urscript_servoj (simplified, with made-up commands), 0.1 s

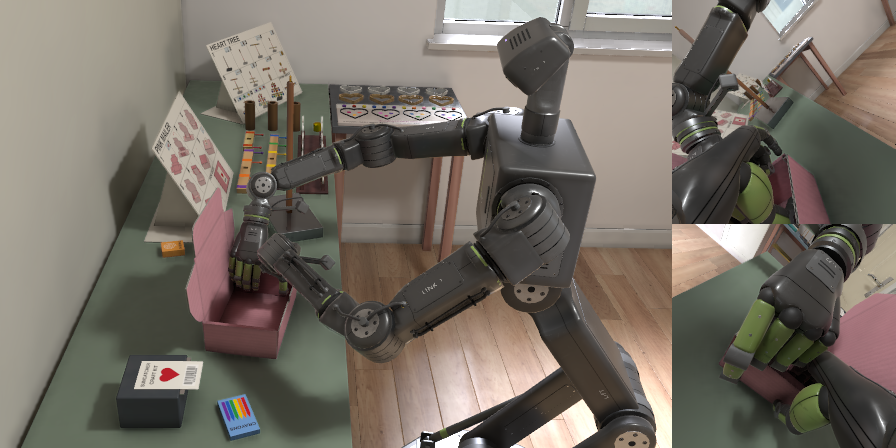R joints 73 18 -89 48 117 -58 -76, 587 -66 808, 7 0 -100, -2 100 0, 9, tips 16 37 122, 21 62 124, 4 61 124, -12 62 121, -28 61 109. L joints 51 17 -58 76 85 -55 -53, 506 -58 832, 9 -26 -96, -2 96 -26, 39, tips 15 -10 115, 15 -84 116, 6 -44 73, -10 -40 66, -21 -39 60. Torso joints 409. Base. Camera 263 1307 1755, 9 -87 -49, -99 -12 4
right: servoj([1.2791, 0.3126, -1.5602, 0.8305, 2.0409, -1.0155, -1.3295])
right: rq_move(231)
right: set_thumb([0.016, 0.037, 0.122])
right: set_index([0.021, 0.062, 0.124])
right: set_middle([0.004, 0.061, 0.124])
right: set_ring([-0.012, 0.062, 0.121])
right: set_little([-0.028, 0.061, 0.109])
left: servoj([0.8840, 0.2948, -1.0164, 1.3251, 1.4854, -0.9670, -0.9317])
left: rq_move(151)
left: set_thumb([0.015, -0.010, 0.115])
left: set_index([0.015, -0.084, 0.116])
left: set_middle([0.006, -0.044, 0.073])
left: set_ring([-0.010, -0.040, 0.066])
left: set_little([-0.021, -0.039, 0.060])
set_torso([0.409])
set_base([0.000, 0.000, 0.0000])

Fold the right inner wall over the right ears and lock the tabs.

right: servoj([1.2764, 0.3075, -1.5587, 0.8193, 2.0428, -1.0184, -1.3350])
right: rq_move(255)
right: set_thumb([0.016, 0.050, 0.117])
right: set_index([0.021, 0.055, 0.122])
right: set_middle([0.004, 0.056, 0.123])
right: set_ring([-0.012, 0.061, 0.121])
left: servoj([0.8748, 0.2916, -1.0168, 1.3031, 1.4895, -0.9651, -0.9548])
left: set_thumb([0.015, -0.010, 0.116])
left: set_middle([0.006, -0.043, 0.074])
left: set_little([-0.022, -0.039, 0.060])
set_base([0.000, 0.000, 0.0001])
